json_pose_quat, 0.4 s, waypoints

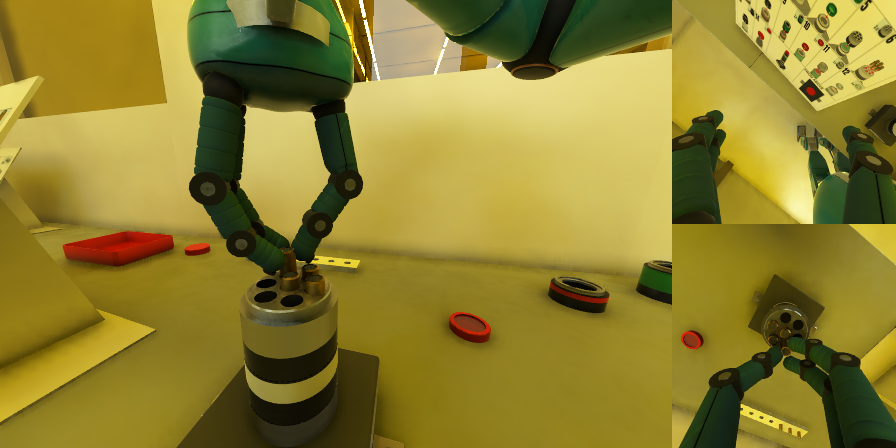R 340 -68 144, 0 -1 -100, 10 100 -1, 2, tips 0 -10 146, 12 12 147, -12 6 146. L 361 329 308, 24 0 -97, 0 -100 0, 126, tips 0 75 145, 12 -74 147, -12 -74 147. Base. Camera 190 -38 190, 89 -39 -22, -40 -91 0
{"right": {"position": [0.340, -0.068, 0.144], "rotation": [0.000, -0.048, -0.999, 0.003], "gripper": 0.002, "thumb": [0.000, -0.010, 0.146], "index": [0.012, 0.012, 0.147], "middle": [-0.012, 0.006, 0.146]}, "left": {"position": [0.361, 0.329, 0.308], "rotation": [0.001, -0.993, 0.002, -0.119], "gripper": 0.126, "thumb": [0.000, 0.075, 0.145], "index": [0.012, -0.074, 0.147], "middle": [-0.012, -0.074, 0.147]}, "base": [0.000, 0.000, 0.000]}

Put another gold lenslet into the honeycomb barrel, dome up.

{"right": {"position": [0.340, -0.068, 0.139], "rotation": [-0.001, -0.056, -0.998, 0.003], "gripper": 0.000, "thumb": [0.000, -0.006, 0.144], "index": [0.012, 0.007, 0.145], "middle": [-0.012, 0.006, 0.147]}, "left": {"position": [0.361, 0.328, 0.308]}}
